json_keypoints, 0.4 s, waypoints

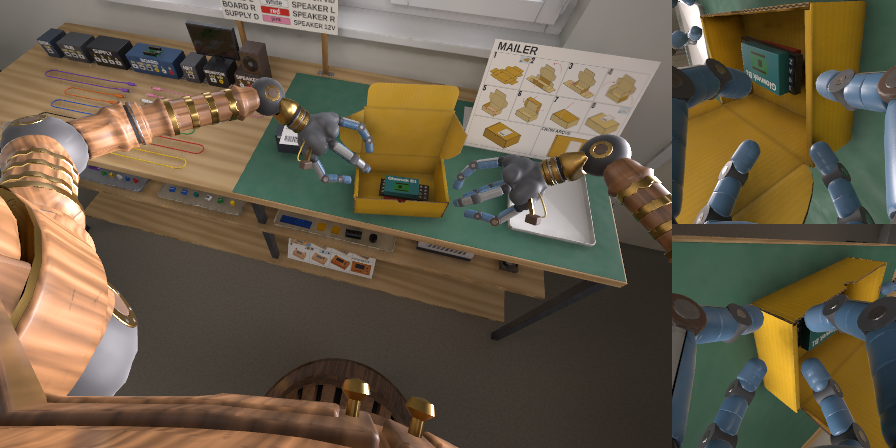R 657 -174 859, -6 72 -69, 66 55 51, 55, tips 0 -37 179, 37 0 179, 0 37 179, -37 0 179. L 692 120 871, 7 -76 -64, -74 39 -54, 77, tips 0 50 179, 50 0 179, 0 -47 178, -50 0 179. Base. Camera 103 17 1538, 50 14 -86, 26 -97 0
{"right": {"points": [665.0, -259.9, 942.6, 632.8, -194.5, 840.2, 681.9, -153.3, 878.3], "thumb": [0.0, -37.3, 178.8], "index": [37.1, 0.4, 178.9], "middle": [0.2, 37.0, 179.1], "ring": [-37.2, 0.1, 179.1]}, "left": {"points": [682.9, 211.3, 948.6, 655.4, 138.6, 845.1, 727.7, 100.9, 897.9], "thumb": [0.0, 49.8, 178.8], "index": [49.7, -0.1, 178.7], "middle": [-0.1, -47.0, 178.3], "ring": [-50.2, -0.3, 178.8]}, "base": [0.0, 0.0, 0.000]}

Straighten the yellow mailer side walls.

{"right": {"points": [697.9, -222.3, 952.3, 661.4, -167.2, 845.3, 706.5, -119.3, 880.7], "thumb": [0.0, -36.9, 179.4], "index": [37.5, 0.4, 179.1], "middle": [0.2, 37.4, 179.2], "ring": [-37.6, 0.1, 179.2]}, "left": {"points": [643.8, 201.1, 949.3, 617.3, 134.5, 840.9, 693.9, 96.1, 891.6], "thumb": [0.0, 49.3, 178.7], "index": [50.1, -0.2, 178.8], "middle": [-0.1, -49.3, 178.3], "ring": [-50.1, -0.3, 179.3]}, "base": [0.0, -0.1, 0.000]}
